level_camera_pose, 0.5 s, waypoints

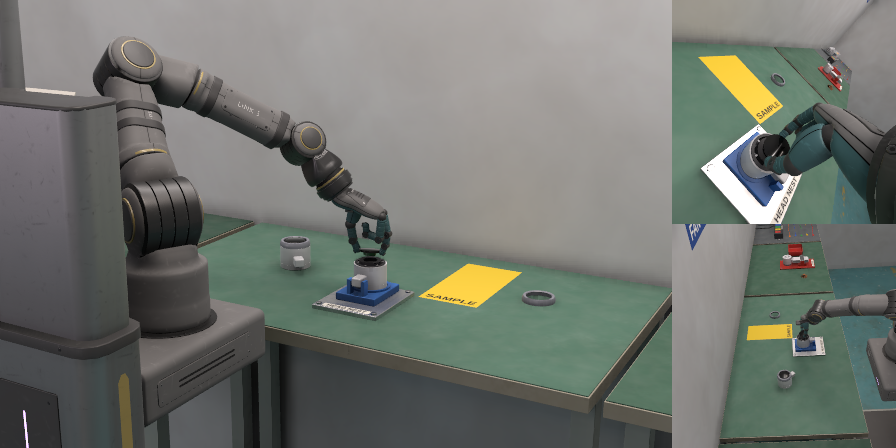R 57 505 1658, 5 99 14, 94 0 -34, 20, tips 12 17 105, 13 62 106, 5 37 55. Base. Camera 598, 0 27 96, 100 0 0
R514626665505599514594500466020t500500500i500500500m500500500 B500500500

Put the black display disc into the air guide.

R514628665505599514594500466005t500508499i501492499
